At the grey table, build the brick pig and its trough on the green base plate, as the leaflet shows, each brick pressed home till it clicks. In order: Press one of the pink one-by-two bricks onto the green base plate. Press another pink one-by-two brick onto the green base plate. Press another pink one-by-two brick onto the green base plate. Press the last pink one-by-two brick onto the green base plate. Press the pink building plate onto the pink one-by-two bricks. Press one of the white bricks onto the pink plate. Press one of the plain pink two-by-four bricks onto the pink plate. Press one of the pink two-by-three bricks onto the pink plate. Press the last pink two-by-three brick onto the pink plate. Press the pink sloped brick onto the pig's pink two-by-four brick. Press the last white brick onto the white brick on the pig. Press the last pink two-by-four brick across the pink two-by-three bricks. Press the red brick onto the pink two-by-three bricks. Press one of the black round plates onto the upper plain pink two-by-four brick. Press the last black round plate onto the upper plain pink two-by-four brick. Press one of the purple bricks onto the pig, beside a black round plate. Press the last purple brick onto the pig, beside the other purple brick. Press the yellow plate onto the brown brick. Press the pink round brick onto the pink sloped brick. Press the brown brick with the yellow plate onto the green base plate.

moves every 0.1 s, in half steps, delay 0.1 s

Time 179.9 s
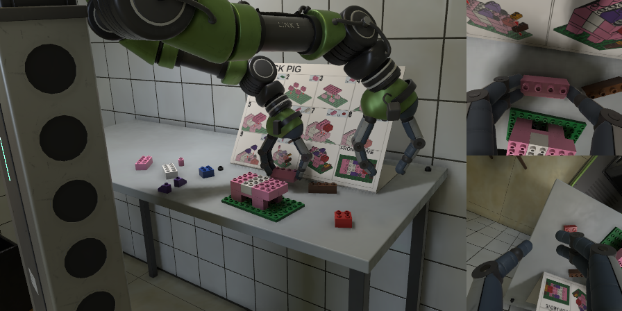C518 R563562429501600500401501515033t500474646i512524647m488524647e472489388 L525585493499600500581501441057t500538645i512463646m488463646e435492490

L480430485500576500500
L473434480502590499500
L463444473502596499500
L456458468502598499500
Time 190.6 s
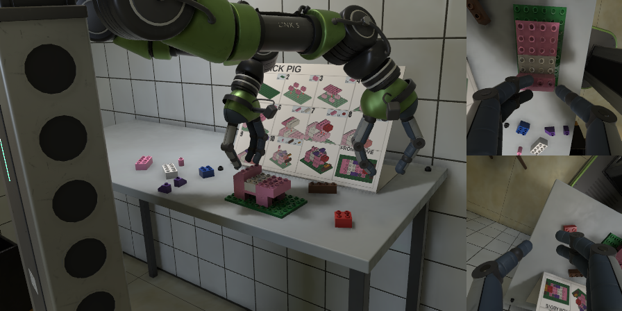C518 R563562429501600500401501515033t500474646i512524647m488524647e472489388 L501571474501600501430501428031t500525645i512477647m488477646e430493489

R514500487500504500500 L494484505498504490500t500517500i500483500m500483500
R532498474500510500500 L484482518498520481500t500524500i500476500m500476500
R549498459500518500500 L475486532499536474500t500526500i500473500m500473500
R569498445500526500500 L468496546504558471500t500520500i500479500m500479500
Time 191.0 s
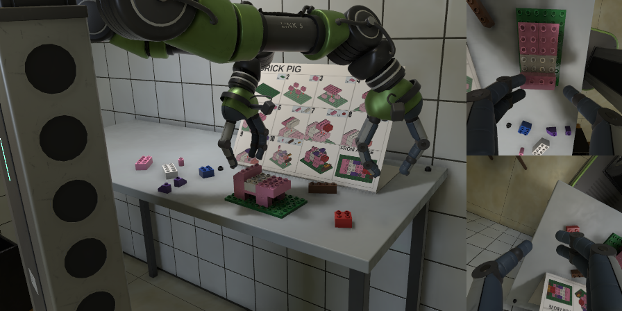C518 R565562427500600500401500517033t500474646i512524647m488524647e473489389 L501569475505600500428504430060t500540646i512462647m488462647e427493489

R582500435500532500500 L463502553510572473500
R584500434500532500500 L464506555516582482500
R576500440500528500500 L464508555519586489500
R558498453497520499500 L467508551522588494500
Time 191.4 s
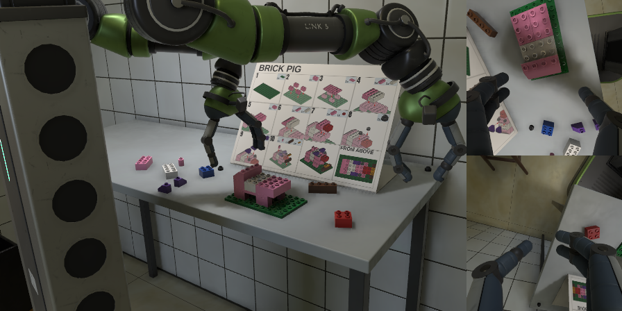C518 R577562418500600501405500532033t500474646i512524647m488524647e480491396 L496569483520598499410518460100t500559646i512442647m488442647e417492489

R539498466497512499500 L468510550523588498500
L468510548524588504500
L468510548522586509500
L469510548518586516500
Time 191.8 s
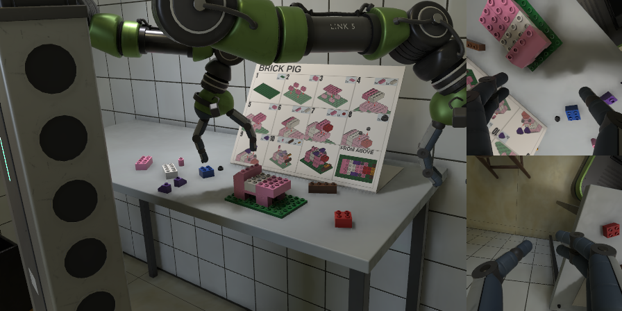C518 R585562412500600500408500540033t500474646i512524647m488524647e486492399 L491571491522598500403522509100t500559646i512442647m488442647e412491489

L469510548515586522500
L470510549511584528500
L471510551506582531500
L471510551505578524500
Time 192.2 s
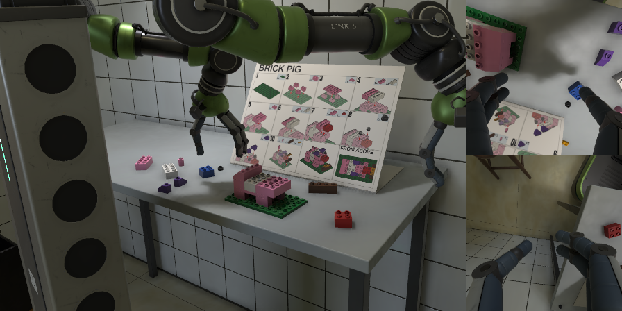C518 R585562412500600500408500540033t500474646i512524647m488524647e486492399 L486573499512599500417510554100t500559646i512442647m488442647e412491489

L468512550503572516500
L471510542503558507500
L477506531502542504500
L484504518500524500500
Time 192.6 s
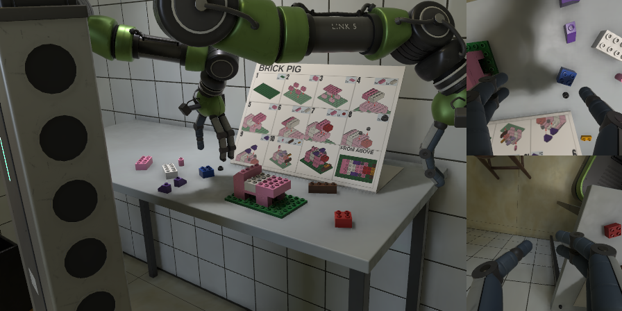C518 R585562412500600500408500540033t500474646i512524647m488524647e486492399 L482574507501600499444501583101t500559646i512442647m488442647e409491488

hold
hold
hold
L500498500502500499500
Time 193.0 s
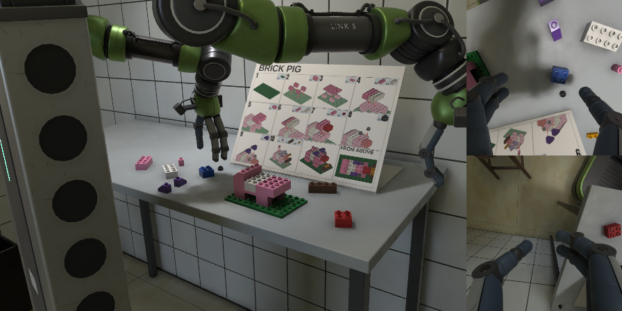C518 R585562412500600500408500540033t500474646i512524647m488524647e486492399 L480575509500600499453501588101t500559646i512442647m488442647e407490488

hold
hold
hold
B498503498
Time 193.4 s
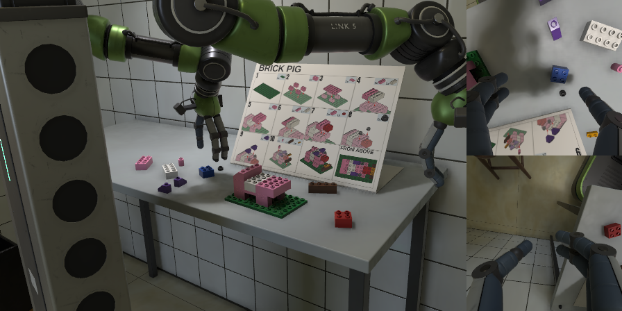C518 R585562412500600500408500540033t500474646i512524647m488524647e486492399 L480575509500600500453501588101t500559646i512442647m488442647e407490488

B493512492
L497500499 B485525484
B477537476
B472546471
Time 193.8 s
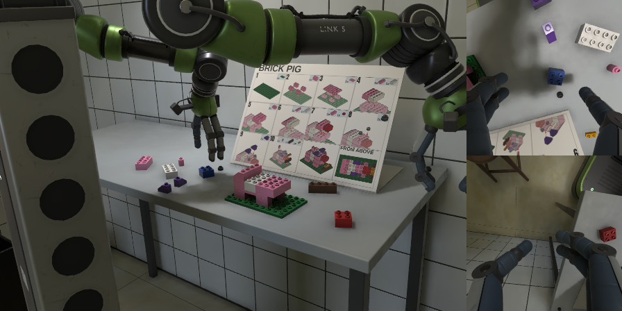C518 R578563410500600500410500543033t500474646i512524647m488524647e480492400 L476575511500600500456500590101t500559646i512442647m488442647e403490491

B469551467
B469552466
B471549468
R508504498 B475542473
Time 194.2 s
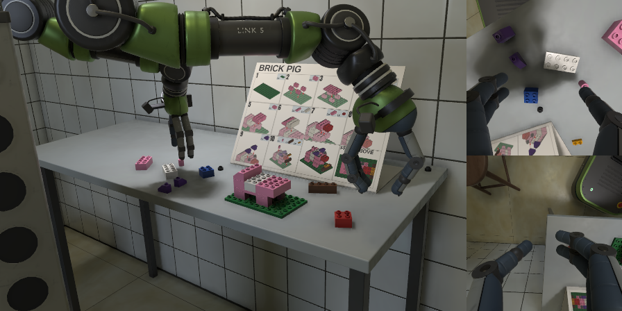C518 R550562408501600499414501551033t500474646i512524647m488524647e454492406 L458575518501600500465501594101t500559646i512442647m488442647e386490503

B481532479
B488520487
hold
hold
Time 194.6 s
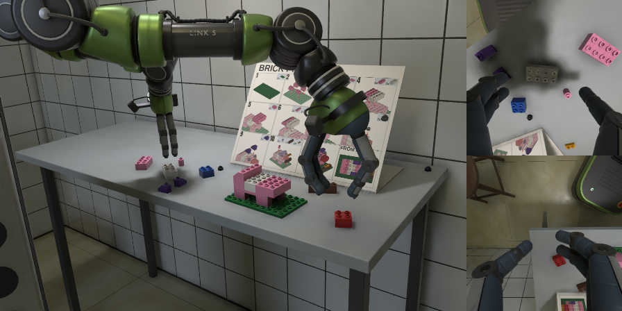C518 R536562408501600499417501556033t500474646i512524647m488524647e438492412 L450575523501600499470501595101t500559646i512442647m488442647e375490514

hold
hold
hold
hold
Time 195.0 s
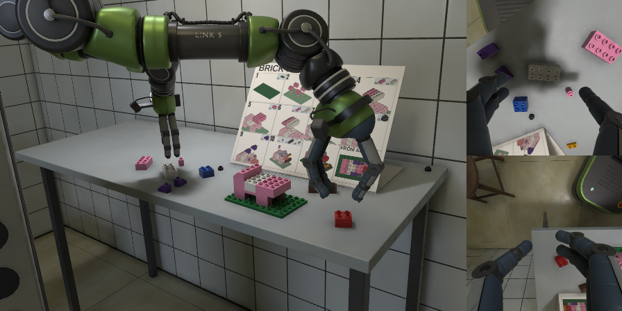C518 R538563407500600500417500556033t500474646i512524647m488524647e438492412 L452575521500600500470500595101t500559646i512442647m488442647e376490514

hold
hold
hold
hold
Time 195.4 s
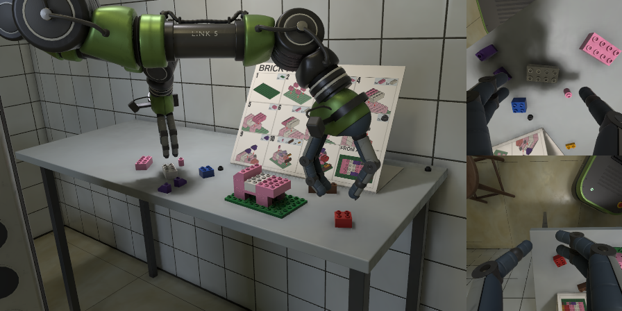C518 R537562407500600499417501556033t500474646i512524647m488524647e438492412 L451575522501600500470501595101t500559646i512442647m488442647e375490514

L501512497t500495500i500504500m500504500
L499526498
L501546497t500495500m500504500
L500558496t500495500i500504500m500504500
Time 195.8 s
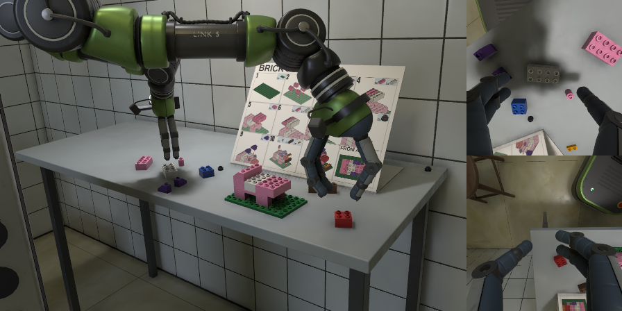C518 R537562407500600499417500556033t500474646i512524647m488524647e438492412 L451577522500600500470500595094t500555646i512445647m488445647e376490514

L500560496t500495500i500504500m500504500
L501554497t500495500i500504500m500504500
L499544498t500495500i500504500m500505500
L497534499t500495500i500504500m500505500
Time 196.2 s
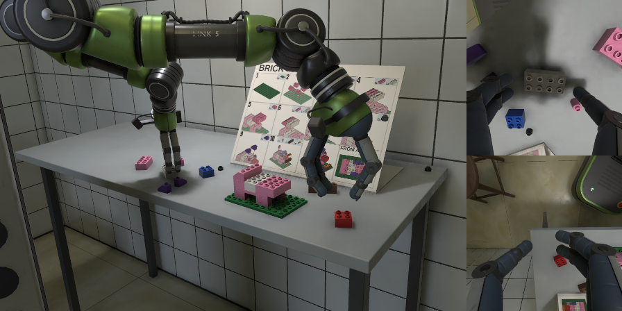C518 R537562407500600499417500556033t500474646i512524647m488524647e438492412 L452587521500600500470500595084t500550646i512449647m488449647e380491513

L499522498t500495500i500504500m500505500
Lt500495500i500504500m500505500
L498504501t500495500i500504500m500505500
Lt500495500i500505500m500505500
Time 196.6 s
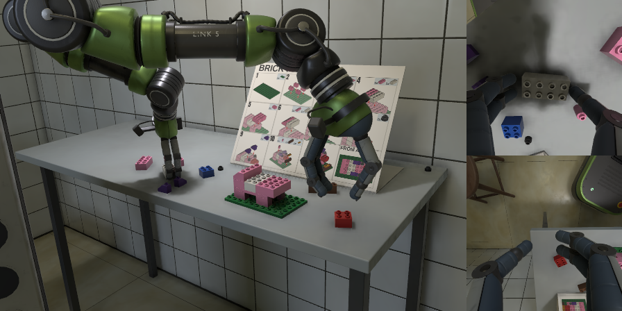C518 R537562407500600499417500556033t500474646i512524647m488524647e438492412 L452590521500600500470500595073t500544646i512453647m488455647e382492513

Lt500495500i500505500m500505500
Lt500495500i500505500m500505500
Lt500495500i500505500m500505500
Lt500495500i500505500m500505500
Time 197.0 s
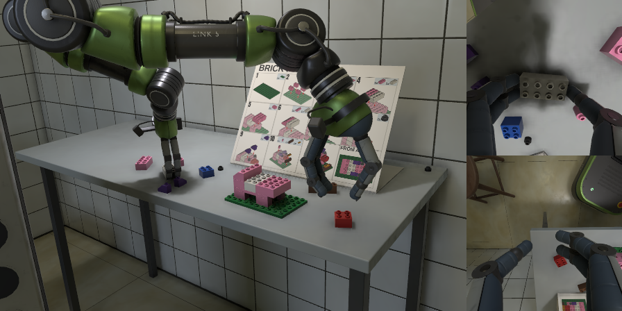C518 R537562407500600499417500556033t500474646i512524647m488524647e438492412 L452590521500600500470501595062t500539646i512459647m488460647e382492513

Lt500501500i500505500m500500499
Lt500495499i500503499m500504499
Lt500484497i500510499m500511499
Lt500474493i500517497m500518497
Lt500474493i500520497m500520497
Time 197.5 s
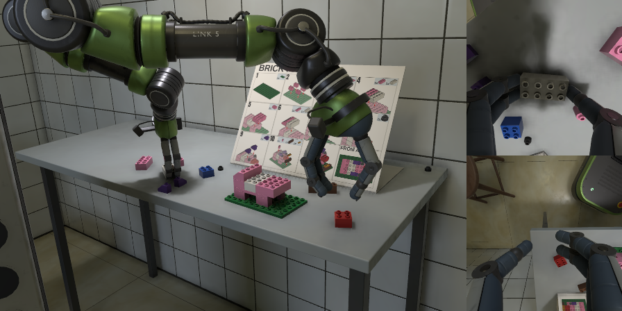C518 R537562407500600499417500556033t500474646i512524647m488524647e438492412 L452590521500600500470501595059t500537645i512461647m488461646e382492513

Lt500474493i500521496m500522496
Lt500475493i500522496
hold
L499494498
L499484498
L499470498500502500500
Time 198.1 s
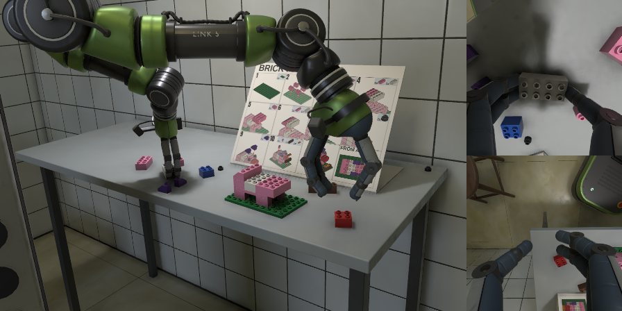C518 R537562407500600499417500556033t500474646i512524647m488524647e438492412 L452590521500600500470501595057t500535645i512461647m488461646e382492513

L499454498
L507436492500510500500
L521416479500520500500
L542408458500532500500
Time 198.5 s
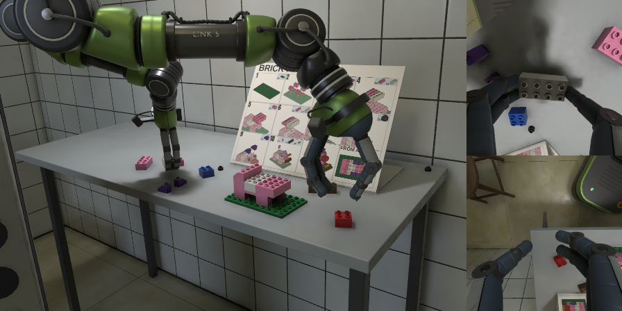C518 R537562407500600499417500556033t500474646i512524647m488524647e438492412 L452582521500600500472501596057t500535645i512461647m488461646e379491514

L566412434498542501500
L589430412498552501500
L604452398498558501500
L612472390500562500500
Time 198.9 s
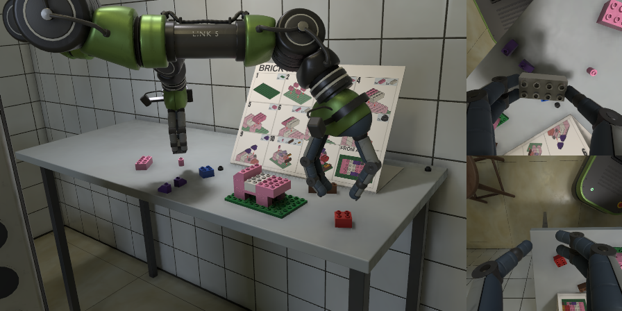C518 R537562407500600499417501556033t500474646i512524647m488524647e438492412 L463569510500600499496501600057t500535645i512461647m488461646e382491515

L613486387500564500500
L615494386500564500500
L615496386498564501500
L615500386498562501500
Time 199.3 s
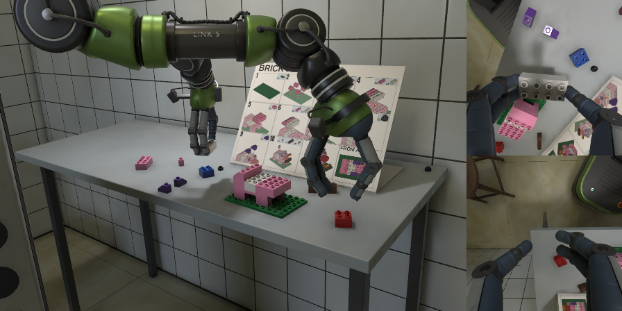C518 R537562407500600499417500556033t500474646i512524647m488524647e438492412 L482567493499600500530501595057t500535645i512461647m488461646e398493511

L613500387497560499500
L607504394497554499500
L596508404497546499500
L577510424499534498500
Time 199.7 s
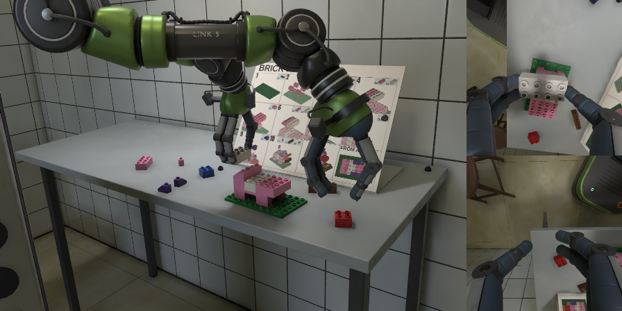C518 R537562407500600499417500556033t500474646i512524647m488524647e438492412 L500568475498600500559502580057t500535645i512461647m488461646e415490502

L554512446499524498500
L531508468
L515504484
hold
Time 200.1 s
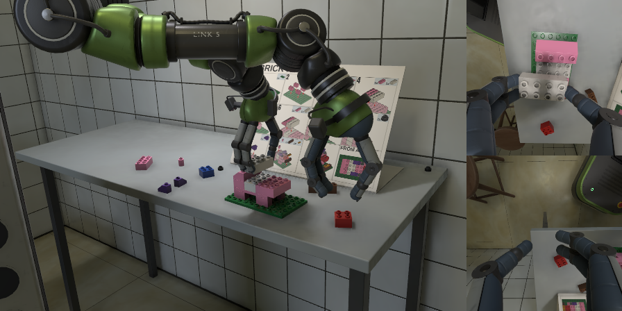C518 R537562407500600500417500556033t500474646i512524647m488524647e437492412 L510570467498600500570502572057t500535645i512461647m488461646e426486494

hold
L498500501
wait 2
L498504510500498500500
L498508519500496500500
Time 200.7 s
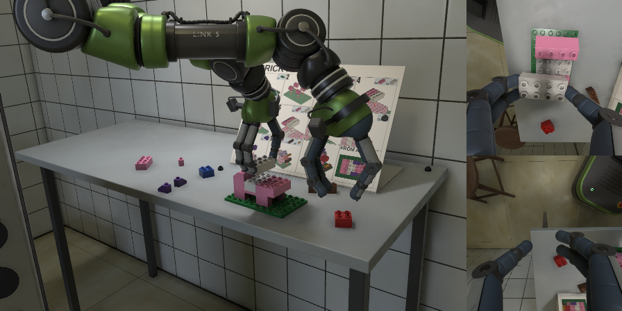C518 R537562407500600500417500556033t500474646i512524647m488524647e437492412 L510570466499600499570501572057t500535645i512461647m488461646e427485494

L496516529500494500500
L497522530500494500500
L496526529
L498524523
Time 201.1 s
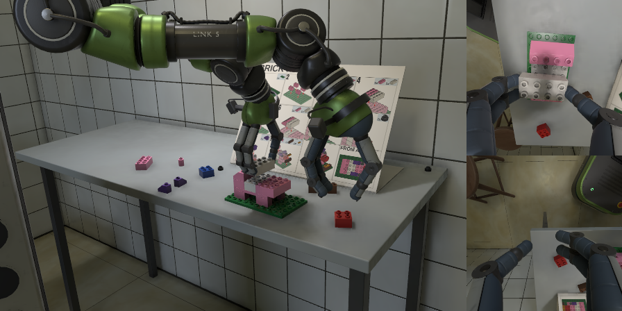C518 R537562407500600500417500556033t500474646i512524647m488524647e437492412 L510572469498600499568502573057t500535645i512461647m488461646e427486495

L496518515
hold
hold
hold
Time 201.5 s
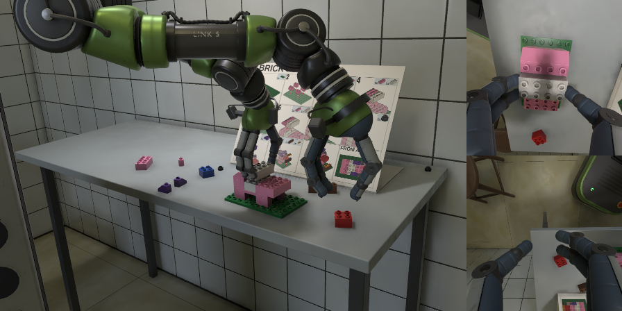C518 R537562407500600500417500556033t500474646i512524647m488524647e437492412 L510576472498600499567502574057t500535645i512461647m488461646e428486495

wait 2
L496498502
L495500504500498500500
hold
L495502503
L496504502
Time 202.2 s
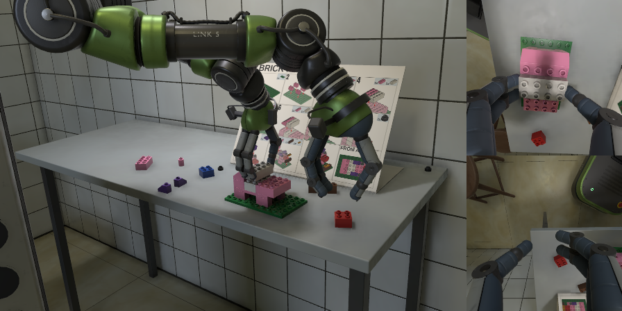C518 R537562407500600500417500556033t500474646i512524647m488524647e437492412 L510576473498600499567502574057t500535645i512461647m488461646e428486496

hold
L498506501
L498508501
L498512501
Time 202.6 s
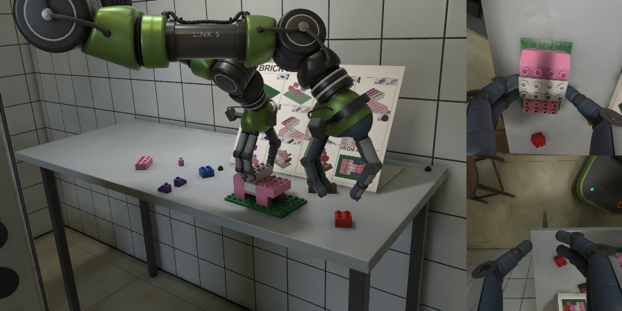C518 R537562407500600500417500556033t500474646i512524647m488524647e437492412 L509577473498600499567502575057t500535645i512461647m488461646e428486495

L496518502
L496520502
L496524502
hold
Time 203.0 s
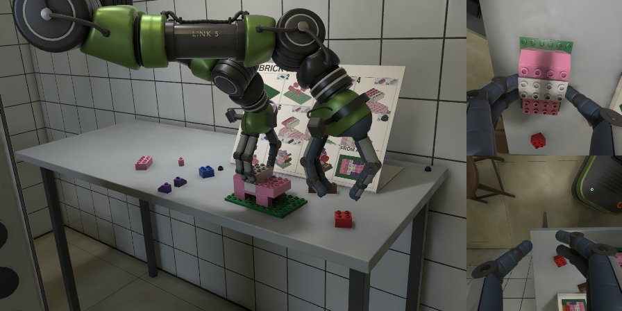C518 R537562407500600500417500556033t500474646i512524647m488524647e438492412 L509577473498600499567501575057t500535644i512461646m488461646e429485495

hold
hold
hold
L495508503
L495502503
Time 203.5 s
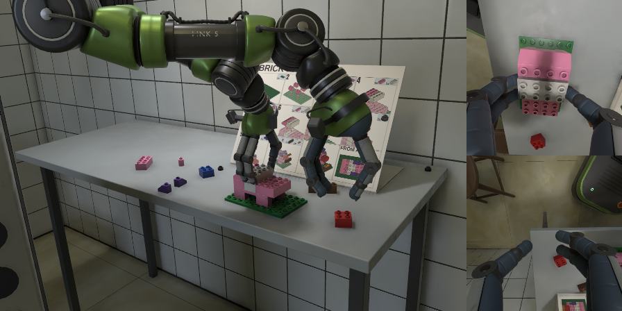C518 R537562407500600500417501556033t500474646i512524647m488524647e438492412 L510578473499600499567502575057t500535644i512460646m488460646e429485495

L495500503
hold
hold
hold
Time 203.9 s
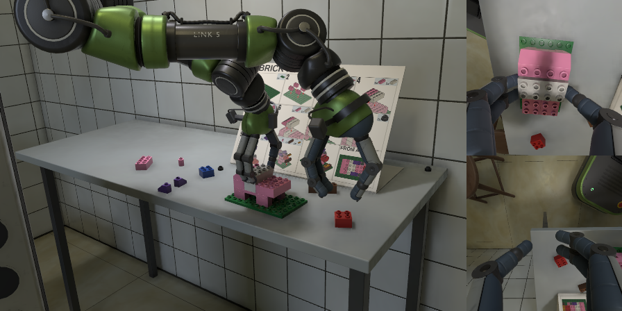C518 R538562407500600500417500556033t500474646i512524647m488524647e438492412 L510578473498600499567502575057t500535644i512460646m488460646e429485495

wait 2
L496500502t500487498i500511499m500511499
L496496502t500499500i500501500m500501500
L496490502t500501500i500499500m500499500
L498482501t500502500i500497500m500497500
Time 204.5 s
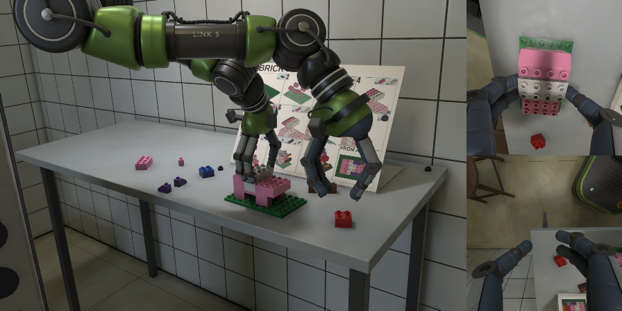C518 R537562407500600500417500556033t500474646i512524647m488524647e437492412 L509578473498600499567502575059t500536644i512460647m488460646e429485495

L498470501t500502500
L498464501
L498464501t500502500
L498470501t500504500i500502500m500502500
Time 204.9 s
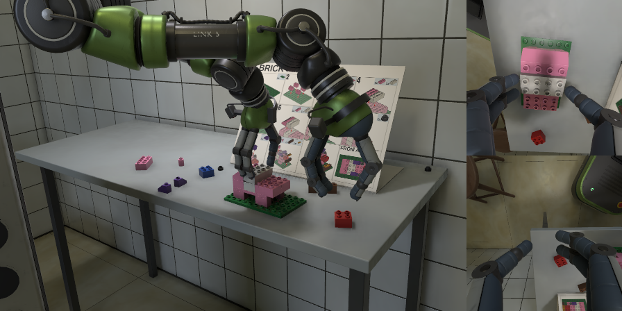C518 R537562407500600500417500556033t500474646i512524647m488524647e437492412 L509574473498600499567502575064t500538644i512457647m488457646e427486496

L498480501t500504501
hold
hold
hold
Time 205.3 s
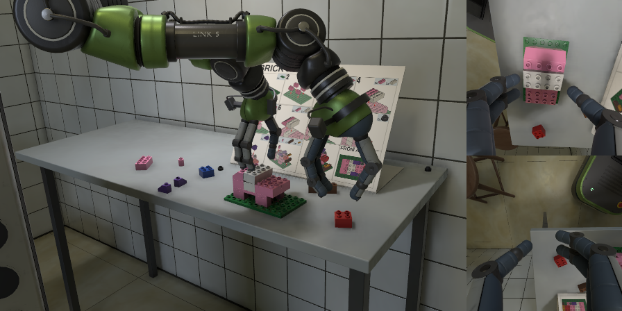C518 R537562407500600500417500556033t500474646i512524647m488524647e437492412 L509570473498600499567502575066t500542645i512459647m488459646e425487497

Lt500496500i500504500m500504500
L496500502t500488500i500512500m500512500
L495500503498500501500t500488500i500512500m500512500
Lt500488500i500512500m500512500
L495500503t500497500i500502500m500502500
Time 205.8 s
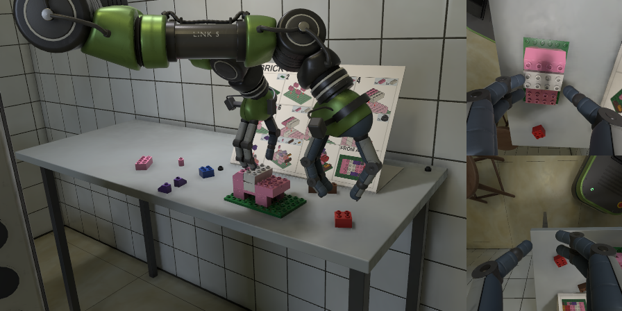C518 R537562407500600500417500556033t500474646i512524647m488524647e437492412 L509571473498600499567502575049t500534645i512467647m488467647e425487497

L495502503497500499500t500489497i500508498m500508498
L496506502t500498500i500501500m500501500
L496512502t500491498i500507499m500507499
L498520501t500501501i500501501m500501501
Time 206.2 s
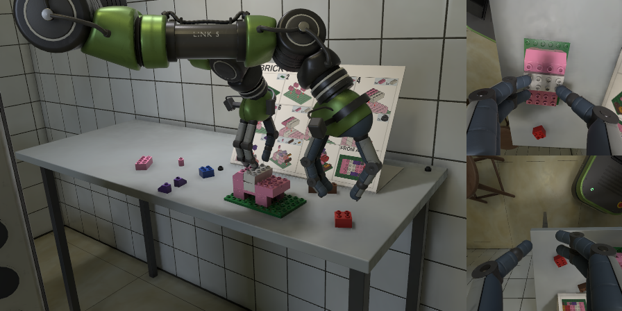C518 R537562407500600500417500556033t500474646i512524647m488524647e437492412 L509571473498600498567503575032t500524644i512475646m488475646e425487497

L498528501t500496499i500504499m500504499
L498530501t500503502i500500501m500500501
L494536501i500499501
L491534500499500503500t500507503m500499501
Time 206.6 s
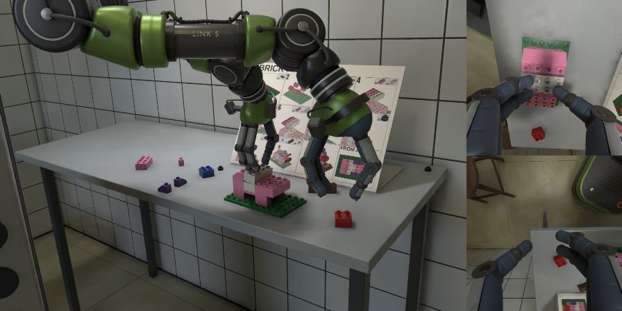C518 R537562407500600500417500556033t500474646i512524647m488524647e438492412 L509573473499600498566502575025t500520643i512478646m488477646e426486497

Lt500508503i500497501
Lt500509504i500496501m500498500
Lt500510505i500495502m500497501
L491518500t500511505i500494502
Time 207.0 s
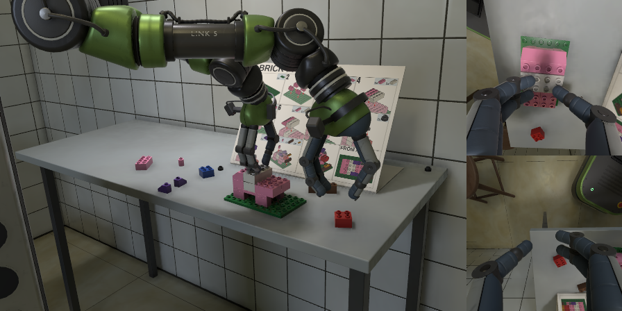C518 R537562407500600499417501556033t500474646i512524647m488524647e438492412 L510573473500600499566501575024t500520643i512479645m488478646e427486496

L491506500t500512505
L492496502t500513505i500493502m500497501
L493488503t500513504m500496501
Lt500512504
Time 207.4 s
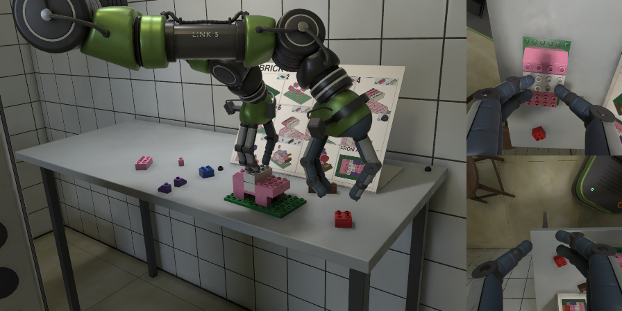C518 R537562407500600500417500556033t500474646i512524647m488524647e438492412 L509572473499600499566502575032t500525646i512476647m488476647e426487497

L495490503t500501500i500496501m500500499
Lt500494498i500501500
Lt500492497i500503499m500502500
Lm500501500
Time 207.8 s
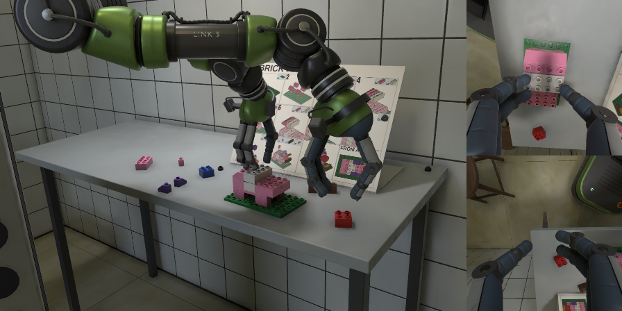C518 R537562407500600500417500556033t500474646i512524647m488524647e437492412 L509571473498600498566503575038t500529647i512473648m488475646e425487497

hold
hold
L500498500i500501500
hold
L498496501
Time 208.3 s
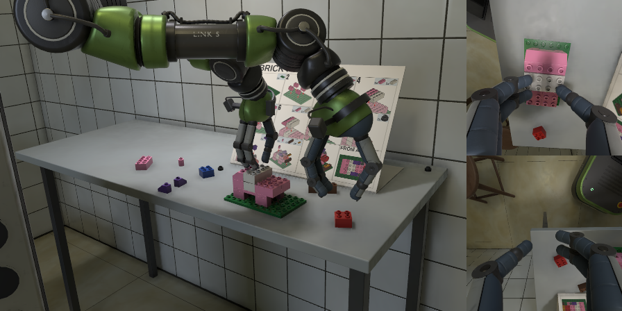C518 R537562407500600500417500556033t500474646i512524647m488524647e437492412 L509571473498600498566503575033t500526646i512475647m488476646e425487497

L498500501
L498506501
L498516501
L498526501
